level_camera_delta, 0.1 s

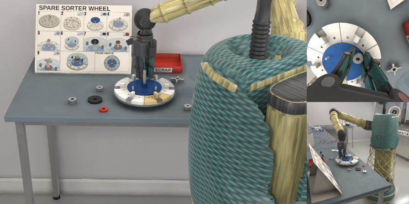R -19 880 1871, 0 100 0, 75 0 66, 26. Base. Camera 958, 1 47 88, 100 -2 0

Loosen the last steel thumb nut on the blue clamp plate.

R500500499500455499474 B500500500
